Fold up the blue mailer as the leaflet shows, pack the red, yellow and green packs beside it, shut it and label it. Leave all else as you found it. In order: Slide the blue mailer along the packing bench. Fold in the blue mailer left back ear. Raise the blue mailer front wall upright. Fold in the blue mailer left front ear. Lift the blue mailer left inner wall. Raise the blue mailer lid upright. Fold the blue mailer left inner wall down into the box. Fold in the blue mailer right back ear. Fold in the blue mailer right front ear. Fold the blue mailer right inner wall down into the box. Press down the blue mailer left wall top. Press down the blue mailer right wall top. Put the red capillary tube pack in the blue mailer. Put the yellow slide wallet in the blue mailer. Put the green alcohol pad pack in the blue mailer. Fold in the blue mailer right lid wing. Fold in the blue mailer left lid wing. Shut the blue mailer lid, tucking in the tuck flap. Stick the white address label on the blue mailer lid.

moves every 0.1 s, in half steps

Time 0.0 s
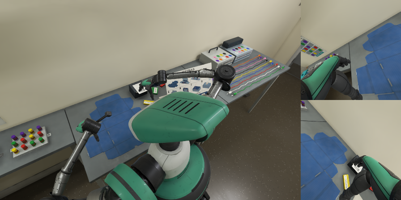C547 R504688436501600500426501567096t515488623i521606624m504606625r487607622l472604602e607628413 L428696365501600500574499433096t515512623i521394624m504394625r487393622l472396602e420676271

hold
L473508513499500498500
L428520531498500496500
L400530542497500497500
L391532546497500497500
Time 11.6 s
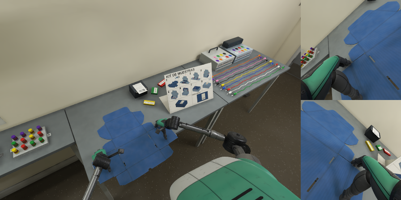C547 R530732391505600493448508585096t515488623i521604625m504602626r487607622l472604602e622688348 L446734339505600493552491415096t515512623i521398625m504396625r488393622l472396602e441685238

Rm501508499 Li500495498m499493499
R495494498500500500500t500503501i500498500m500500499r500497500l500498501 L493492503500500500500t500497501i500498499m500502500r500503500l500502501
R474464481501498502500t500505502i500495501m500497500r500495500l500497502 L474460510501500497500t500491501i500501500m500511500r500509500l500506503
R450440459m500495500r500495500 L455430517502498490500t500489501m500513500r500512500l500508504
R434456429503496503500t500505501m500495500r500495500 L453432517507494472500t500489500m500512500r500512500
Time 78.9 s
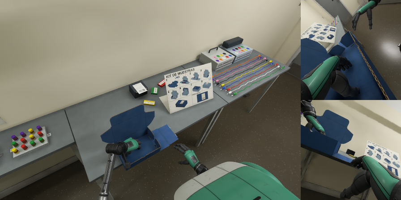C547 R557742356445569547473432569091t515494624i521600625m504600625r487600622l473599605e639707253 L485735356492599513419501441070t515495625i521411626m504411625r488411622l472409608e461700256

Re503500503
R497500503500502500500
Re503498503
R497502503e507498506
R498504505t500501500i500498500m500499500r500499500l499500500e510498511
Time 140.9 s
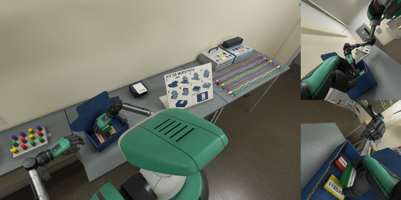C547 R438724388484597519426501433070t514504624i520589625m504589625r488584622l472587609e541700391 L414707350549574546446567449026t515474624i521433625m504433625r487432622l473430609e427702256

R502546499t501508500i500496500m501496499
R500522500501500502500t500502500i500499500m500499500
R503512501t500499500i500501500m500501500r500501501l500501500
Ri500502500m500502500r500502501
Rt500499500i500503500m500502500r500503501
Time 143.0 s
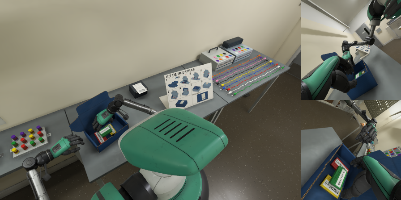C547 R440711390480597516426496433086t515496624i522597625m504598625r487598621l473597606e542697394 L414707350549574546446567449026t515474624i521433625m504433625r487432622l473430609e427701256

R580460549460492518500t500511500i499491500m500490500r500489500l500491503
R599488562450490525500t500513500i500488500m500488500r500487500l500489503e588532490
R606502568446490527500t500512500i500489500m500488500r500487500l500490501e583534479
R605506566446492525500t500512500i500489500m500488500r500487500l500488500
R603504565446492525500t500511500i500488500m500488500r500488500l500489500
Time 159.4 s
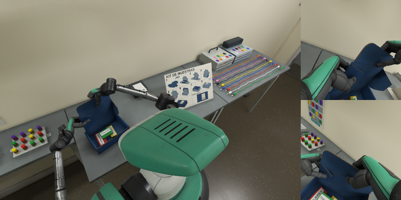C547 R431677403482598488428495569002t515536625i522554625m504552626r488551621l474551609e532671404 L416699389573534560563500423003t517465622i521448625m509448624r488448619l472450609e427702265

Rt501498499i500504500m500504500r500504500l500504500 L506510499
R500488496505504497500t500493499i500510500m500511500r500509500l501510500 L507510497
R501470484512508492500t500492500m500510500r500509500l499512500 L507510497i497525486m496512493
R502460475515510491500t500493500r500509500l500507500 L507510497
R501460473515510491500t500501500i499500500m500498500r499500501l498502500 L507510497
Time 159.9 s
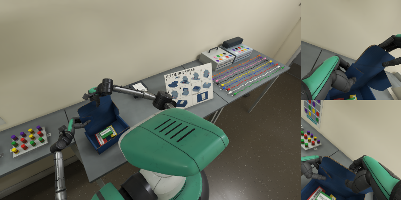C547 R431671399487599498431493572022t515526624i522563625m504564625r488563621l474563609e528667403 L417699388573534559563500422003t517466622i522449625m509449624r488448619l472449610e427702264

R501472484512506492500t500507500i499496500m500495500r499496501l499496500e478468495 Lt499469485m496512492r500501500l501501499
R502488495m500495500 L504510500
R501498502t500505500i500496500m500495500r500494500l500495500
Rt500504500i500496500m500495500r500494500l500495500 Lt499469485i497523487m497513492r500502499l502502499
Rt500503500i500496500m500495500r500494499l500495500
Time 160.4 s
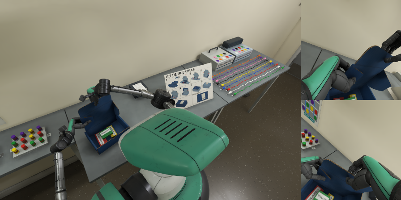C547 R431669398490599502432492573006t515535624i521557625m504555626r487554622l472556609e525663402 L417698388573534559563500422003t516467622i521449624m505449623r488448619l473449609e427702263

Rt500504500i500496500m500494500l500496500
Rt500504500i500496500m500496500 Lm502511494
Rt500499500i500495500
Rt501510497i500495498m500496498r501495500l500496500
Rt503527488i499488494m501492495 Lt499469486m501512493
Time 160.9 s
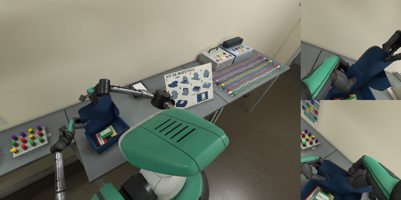C547 R431669398490599501432492573000t516537624i521551625m504551626r487551622l472551610e525663402 L418698388573534559563500422003t516467622i521449624m505449623r488448619l473450609e427702263

Rt505540477i499482489m501488493r501494497
Rt506541475i499481490m501488493r501492496l502497499
R499500503500502500500t506541475i499481490m502487493l502496499
Rr502493497
Rt506540476r502492496 Lt498469486r501502499l500501500
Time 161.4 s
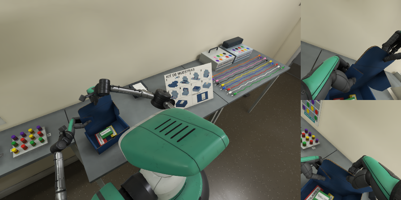C547 R431669398490599502432492573000t516539624i521550624m506550625r487550622l472550610e525663402 L417698388573533559563500422003t516467622i521449624m502449623r488448619l473450609e427702263

R500498500
hold
R500500500
R507502490512502512500
R519504478530502528500
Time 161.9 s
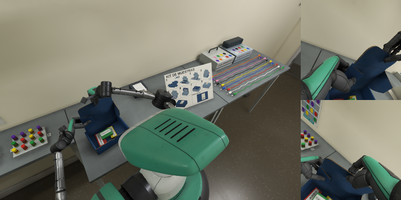C547 R432669397484598508433483572000t516539624i521551624m506550625r487549622l472549610e526664403 L418698388573533559563500422003t515467622i521450624m502449623r488449619l473450609e427702263

R525510473539502537500
R525514473539500537500
R520520477536500534500
R518528481536502534500e540528506 Lt499467485i498520489m503512492l500502499
R517534483536502534500e537528503
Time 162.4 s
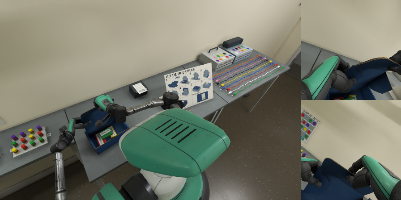C547 R437671391453578541446438557000t516539623i521551624m506550625r487549622l473550610e539672406 L418698387573534559562500422003t515468623i521451624m504449623r489448619l472448609e427702263

R515542484535500532500e535534499
R511548490533500533500e531540495
R508554494534502535500e524540491
R504558498534502535500e516538488 Lt498469486i498521488
R501558502533500533500
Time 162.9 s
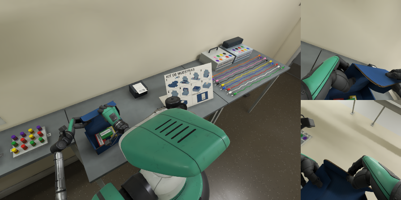C547 R440678388434542562471409530000t516539624i521551624m506551625r487549621l473548609e546680405 L418698388573534559563500422003t515466622i521449625m505449623r489448619l472449609e427702264

R498558505535500532500i498482491
R494558507535500532500
R490560511533498533500e483528482 Li498524486m500514490r500503499l501502499
R485560516532498531500e473524480
R486548513521498521500t505541475i498480489r502493497
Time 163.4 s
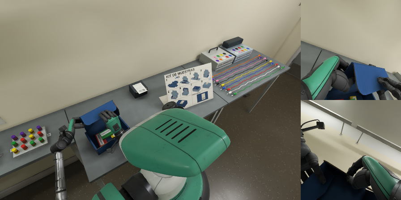C547 R439687390428495570502400496000t516539624i521551625m506553626r487552622l473548609e543688400 L417698388573534560563500423003t516466622i521448625m505448623r488448619l473450609e427702264

R489532510505498506500
hold
R494520505
R496508502482498484500
R500490500466500469500t505538479i499481490m499485493r501494497 Lt497472487r500504498
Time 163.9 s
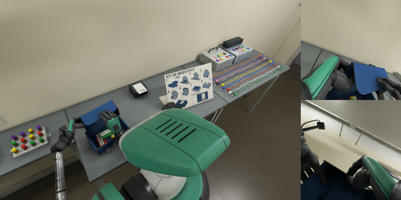C547 R439686390428499570500400499000t516539624i521551624m506553626r487552622l473548609e542688400 L417698388573533560563500423003t516466622i521448625m505448623r488449619l473450609e427702264

R502476499455500459500t502518493i499491496m499493497r501497499l500499500e530478521
R501468502452498458500t501500500i501500500m501500500r500501500l501500500e521470521
R498466505455498459500t501499500i501501500m503501500l500501500e510470517
R494464507458500462500t500499500i500502500m501502500r500503500l500501500e497472512
R494468505466500469500t500499499i500502500m501503500r500503500l500503500e491474509
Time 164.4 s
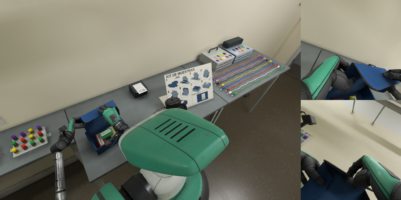C547 R439679389437549560467413536003t516536624i521554625m506555626r487554622l473549609e546682404 L418698388573533559563500422003t516466622i521449625m505449623r488449619l473450609e427702263

R494472505474500477500m501502500r500502500
R510466493483500486500t500494500i500508500m501508500r500509500l500508500
R528450476490498493500t499489501i500513501m500512500r500512500l499516501
R521444484482496491500t499485501i500517501m499515500r500515500l500522500
R497448508468494479500t500486500i500515500m498514499r501511500l500518500e485466509
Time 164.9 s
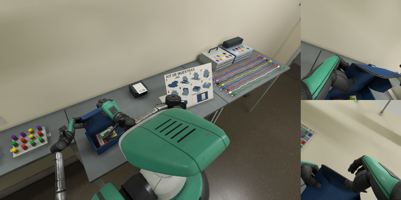C547 R443668386443567547455426550032t515523624i521570626m506570626r487569622l472570610e544677406 L418698388573533559563500422003t516467623i521449624m505449622r488449619l473450609e427702263

R478456523459494473500t500491500r500510500e477462508
R470466531456492472500l500507499e472468502
R465484538453494471500e471476498 Lt498470486i498523487m500514491r501504498
R461504544453496471500e469482495
R456514549456496472500l500501500
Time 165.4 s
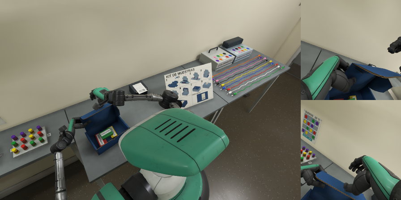C547 R435663394463592511437466570045t515516624i521576625m505577625r487577622l472579609e537669406 L418698388573533559563500422003t516467623i521449624m505449622r488449619l473450609e427702263

R455522550456496472500
R468518537469498481500
R487508515488500492500
hold
R501502502
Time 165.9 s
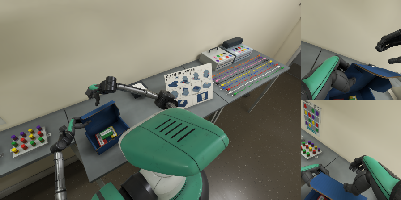C547 R430666399474596493433487573045t515516624i521576625m505577625r487577622l472579609e530667404 L418698388573533559563500422003t516467623i521449624m505449622r488450619l473450609e427702263

hold
hold
R504508498500506500500
R513516494500512500500
R516526488499510498500
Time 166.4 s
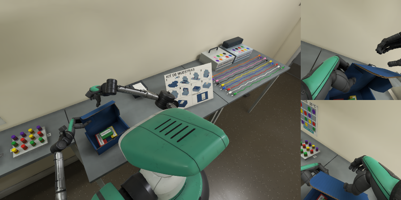C547 R432668399473596495437487577045t515516624i521576625m505577625r487577622l472579609e531668404 L418698388573533559563500422003t516467623i521449624m505449622r488450619l473450609e427702263

R518534481493504494500
R514540483486502489500
R510544489479500483500
R506544493474500477500
R501540497471500476500 Lt498473488i498518490m500512492l501500500
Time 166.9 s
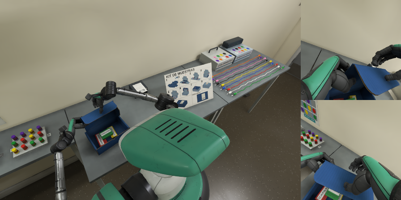C547 R436679394487597478438509578043t515518624i521576625m505577625r487577622l472579609e531671403 L418698387573533559563500422003t516468623i521450624m505450622r488450619l473450609e427702263

R498532501476500480500 L501506502498506501500t498488496i499508496m500505497r500501499l501500500
R499524503483500486500t500497500 L503500501498514501500t500499500i500499500m500499500r500499500l499500500
R499518503486500489500 L498498496498512501500t500501500i500498500l499499500
R499516503486500489500 L493498490t500501500i500498500m500498500r500498500l499498500
R500514500489500490500 L487498482t500501499i500498500m500498500r500497500l500497500
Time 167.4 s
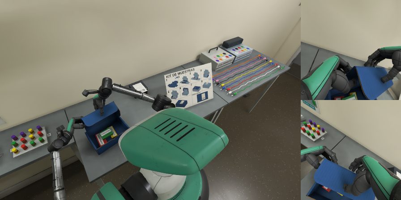C547 R436684394499593462440530574047t516514624i521576625m505577625r487577622l472579609e527672401 L418698386577534553557499418009t516471623i521447624m505447623r488448619l472449609e426701265

R500516500489500490500t499502500 L483498477t500503499i500495500m501495500r500494501l500495500
R498520501489500490500 L476500476500498500500t500508501i500485501m500486502r500489502l500484500
R500524500490500492500t499503500e497500499 L469502475t500513501i500481501m499483502r500484502l499479501
R507524492503502501500t499504501 L458502462500498500500t500512501i500485501m499485502r499485501
R516522482517502514500 L449500447t500501501i500498500m499497501r499495501l500495500
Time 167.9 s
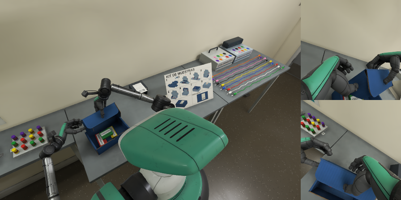C547 R437689393503591458442536573049t515512625i521576625m505577625r487577622l472579609e526672401 L409698377576534555558500419043t515486624i521428625m505428625r488429621l472427610e426701260

R521520475525500521500t499505500 L446498435t500494500i500502500
R522518472528500522500t500509500 L446498435t500491500m500502500r500502500
R520520473531500523500t500510499 L461502459t500493500
R521524475531500523500t500510499 L483502486
R521526475528500522500t500506499
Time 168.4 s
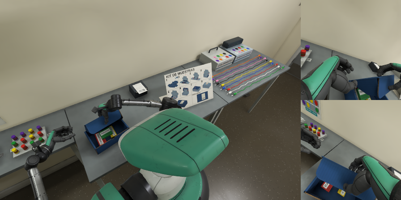C547 R442693386483597483438503578047t515515625i521576625m505577625r487578622l472579609e538679403 L399698366576534555558500419030t516476624i521430625m504431625r488431621l472428609e425699253

R523528474528498522500t500507499i500498500m499498500r500498500l500494500 Lr500499500
R521530475528498522500i500497500
R520532476528500522500m500497500l500496500
R519534478528500522500
R517536479527500525500t499507500
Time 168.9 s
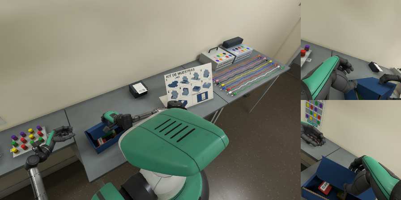C547 R447700381464593508440471575046t516515624i521575625m504577625r487577622l472574609e548686403 L399698366576534555558500419030t516476624i521430625m504431625r487430621l472428609e425699253

R517536479526498523500e535520495
R515538480528498522500e530518493
R514538483528500522500t499506499i500499500m500499500
R514536483525500521500t499504499
R510530484t499501500i500499500m500499500r500499500
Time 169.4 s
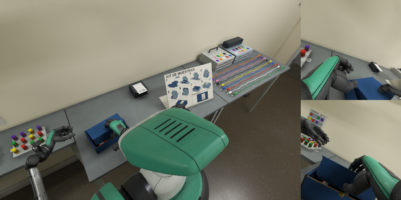C547 R450709377447580529449443564047t515515624i521576625m504578625r487578622l472574609e555692400 L399698366576534555558500419030t516476624i521430625m504431625r487430621l472428609e425699253

R508524488497498499500t500499500i500500499m500499500r500500499l500501500
R504514494484500485500t500499500i500501500m500501500r500501500
R501504497478502477500l500502500
R499500498474502472500t501500500i500502500r500501500l500502500e474488505
R499502498473502471500t500499500i500502500m500501500r500502500l500503500
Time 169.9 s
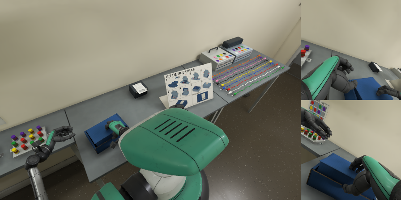C547 R451711375462591515441464573051t516513624i521577625m504581626r487580622l472576609e553692400 L399698366576534555558500419030t516476624i521430625m504431625r487430621l472428609e425699253

R501504497477504473500t500497500i500504500m500502500r500503500l500504500
R502504495480502476500t500498500i500502500r500502500l500502500
R504506494485502478500t500496500i500505500m500504499r500505500l500507500
R504506494487502482500t500499500i500503500m500501499r500502500l500507500
R504506494491500486500t500496500i500506500m499504499r501505500l501507500
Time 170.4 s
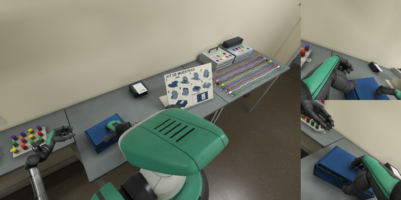C547 R452713373481598501438488577061t515509625i521583625m504587625r487585622l472585609e547691399 L399698366576534555558500419030t516476624i521430625m504431625r487430621l472428609e425699253

R504506494497500488500t500499500i500503500m499501500r501502500l500504500
R506508493500502491500t500495500i500506500m499504500r500506500l500505499
R506514493504502494500t500498500i500502500m500501501r500502500l500503500
R506524493505500496500t500494500i500505500m500505501r500505500l500505499
R504532494505500497500i500504500l500504499e501504497
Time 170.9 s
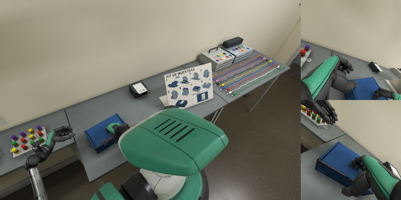C547 R454716371487599503438489577074t515503625i521590625m504594624r487591622l472593608e544692398 L399698366576534555558500419030t516476624i521430625m504431625r487430621l472428609e425699253

R503526497
hold
R499500503496500495500m500499502
R499476503m500498502
R499472503m500497502
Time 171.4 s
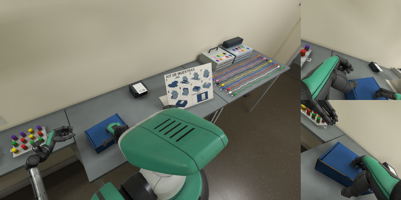C547 R454714371488599505438489578077t515501625i521592625m504595626r488593622l472594607e543691398 L399698367576534555558499419030t516476624i521430625m504431625r487430621l472428609e425699253

R500482500m500497500
hold
hold
R514476544511504504500t500501500i500498500m500499500l500499500 L511504510502520519500
R530458588520508506500t500507500i500492500m500494500r500494499l501494502 L525506521505540540500
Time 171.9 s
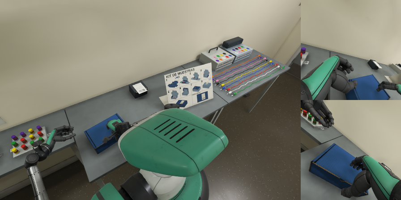C547 R456710378486599510440484578074t515502625i521591625m504592626r488592622l472593608e544690400 L401699367578541547550506413030t515476624i521430625m504431625r487430621l472428609e424699255

R540462609524510509500t500511500i500487500m500488500r500489500l500489502e571460535 L535504528505550548500
R543478612526510508500t500511500i500487500m500488500r500489500l500485501e581462528 L535504528505550548500
R548496612527510510500t500510500i500488500m500488500r500488500l500488500e592470519 L533504524505548548500
R550512609527508512500t499510500i500488500m500488500r500488500l500490500e601474508 L534506522506548550500
R554522607529506511500t499509500i500493500m500488500r500488500l500495500e603474499 L535506523506550550500
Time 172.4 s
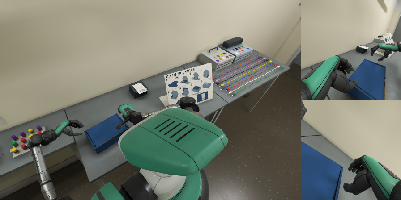C547 R468707408480592534448460576038t515518625i521570625m504572626r488573622l472574609e567681406 L410702373566573515498522403030t515476624i521430625m504430625r487430621l472428609e420692272

R559524605530504513500t500510500i500495500m500494500r500495500l500496500e601470491 L536504525507550548500
R565522602530502517500t500503499m500498499r500496500l500496500e599466485 L538506524507548548500
R570516598531502519500t501517496i500489498m500494498e593462481 L539508522505548548500
R573508596532502521500t500503500i500499500m500499500 L539506522505548548500
R576504597532500522500t501510498i500496499m500497500 L539508522507550548500
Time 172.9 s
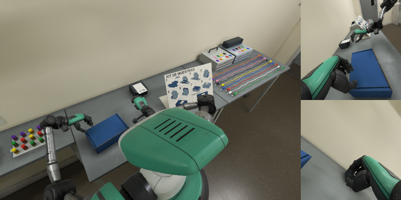C547 R486711437467574559459432561018t515531623i521563625m504565625r488567622l472569610e593671401 L419704379530595497446515417030t515476624i521430625m504430625r487430621l472428609e419684287

R576506597533500524500t500495502i500504501m500502501 L541508521507550548500
R572508599533500524500 L537508518505544544500
R569514600534498526500 L523504511502528528500
R562518595532498527500
R538512558519498518500
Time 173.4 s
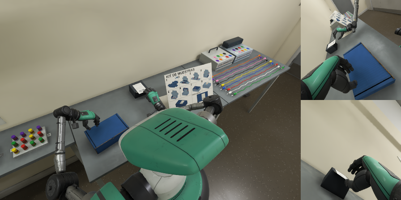C547 R504713463453544577477410537023t515528625i521566625m504566625r488567622l472569610e600668397 L424706382503600495423500436030t515475624i521430625m504430625r487430621l472428609e420680294

R510502517507500506500
hold
hold
hold
hold
R490514516
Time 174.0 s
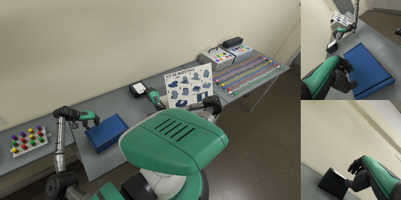C547 R504713464453542577478409536023t515528625i521566625m504566625r488567622l472569610e600669397 L424706382504600495424500435030t515475624i521430625m504430625r487430621l472428609e420680294

R479526532
R475526536e467526511
R478516534499500503500t500504500i500497500m500497500r500497500l500497500
R480506529t500506500i500495500m500495500r500494500l500494500
R484502523500500500500t500506500i500495500m500495500 L502500499
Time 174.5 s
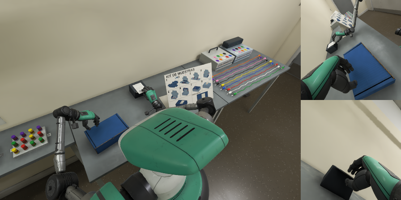C547 R499718473452542577479409536018t515531625i521563626m504564626r488564622l472566610e592675400 L424706382504600495424500435030t515475624i521430625m504430625r487430621l472428609e420680294

R493498514t500506500i500495500m500494500r500494500l500494500
Rt500505500i500495500m500494500r500494500l500494500
R500498500t500506500i500494500m500494500r500494500l500494500
Rt500506500i500494500m500494500r500494500l501494500
Rt500506500m500500499r500494500l501495500
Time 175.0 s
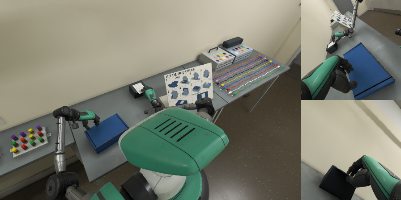C547 R498718475452542577479409536001t515539625i521556626m504556626r488555622l472557610e591676400 L424706382504600495424500435030t515475624i521430625m504430625r487430621l472428609e420680294

Rt500505498i500497499m500498499l500495500
Rt501511495i499494497m500496498r500497499
Rt502516492i499491495m500494497r501495498
Ri499491496
Rt501515494i499490496l501499500
